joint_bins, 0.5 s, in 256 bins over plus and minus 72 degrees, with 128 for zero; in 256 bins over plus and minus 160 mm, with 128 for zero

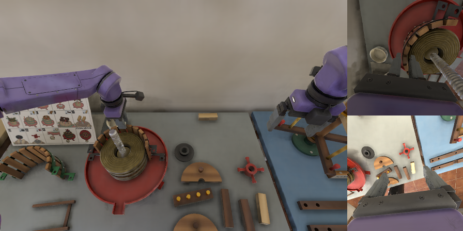R joints 147 80 50 124 64 123 10, 388 -329 362, 0 0 -100, -17 -98 0, 94. L joints 113 45 58 103 78 84 -63, 504 198 224, 1 0 -100, -100 0 -1, 24. Torso joints 795. Base. Head 0 52. Camera 125 0 754, 62 0 -79, 0 -100 0

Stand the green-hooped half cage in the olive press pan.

128 128 128 128 128 128 128 255 142 158 119 134 126 136 108 119 128 128 128 128 128 128
